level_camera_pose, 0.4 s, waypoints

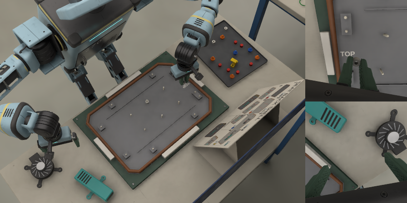R -386 1302 526, 1 100 0, -97 1 -24, 110. L 99 1367 860, 1 100 0, -89 1 -45, 14. Base. Camera 1438, -2 87 49, 100 3 0
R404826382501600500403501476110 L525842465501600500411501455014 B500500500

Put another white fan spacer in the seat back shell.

R404826381501600500403501476110 L502842432501600500411501455000
